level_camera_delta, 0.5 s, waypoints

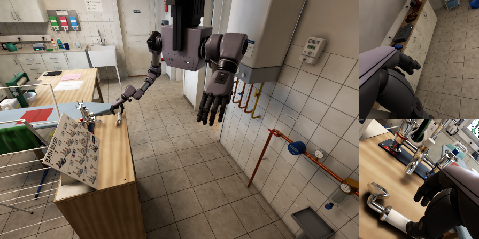R -491 761 1184, -11 99 -4, -94 -12 -33, 38, tips 15 20 124, 23 73 125, 5 73 125, -11 40 65, -27 37 59. L 110 301 491, 0 100 0, 51 0 86, 96, tips 15 12 123, 26 -105 124, 5 -106 125, -16 -106 122, -40 -102 103. Base. Camera 831, 1 57 82, 100 -3 0

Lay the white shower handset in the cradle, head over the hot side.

R503551501500500500499t500500500i500500500m500499500r500500499l500500500 L500500500t500500500 B500500500
